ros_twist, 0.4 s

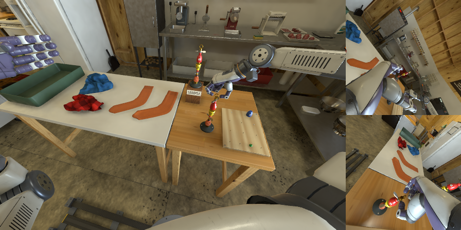R 513 -339 1021, 0 0 -100, 67 74 0, 15, tips 17 26 107, 18 68 108, 7 44 74, -10 40 66, -21 39 59. L 479 182 1300, -4 -100 7, -98 5 20, 96, tips 15 12 123, 21 -106 124, 4 -106 125, -13 -107 122, -28 -104 102. Camera 126 -22 1387, 66 -19 -73, -27 -96 0

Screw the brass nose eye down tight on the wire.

right_twist: {linear: {x: 0.000, y: 0.007, z: 0.001}, angular: {x: 0.00, y: 0.00, z: 1.79}}
right_gripper: {position: 0.007}
right_thumb: {thumb_x: 0.000, thumb_y: 0.012, thumb_z: 0.000}
right_index: {index_x: 0.001, index_y: -0.018, index_z: 0.000}
right_middle: {middle_x: 0.000, middle_y: 0.000, middle_z: 0.000}
right_ring: {ring_x: 0.000, ring_y: 0.000, ring_z: 0.000}
right_little: {little_x: 0.000, little_y: 0.000, little_z: 0.000}
left_twist: {linear: {x: 0.000, y: 0.000, z: 0.000}, angular: {x: 0.00, y: 0.00, z: 0.00}}
left_gripper: {position: 0.096}
left_thumb: {thumb_x: 0.000, thumb_y: 0.000, thumb_z: 0.000}
left_index: {index_x: 0.000, index_y: 0.000, index_z: 0.000}
left_middle: {middle_x: 0.000, middle_y: 0.000, middle_z: 0.000}
left_ring: {ring_x: 0.000, ring_y: 0.000, ring_z: 0.000}
left_little: {little_x: 0.000, little_y: 0.000, little_z: 0.000}
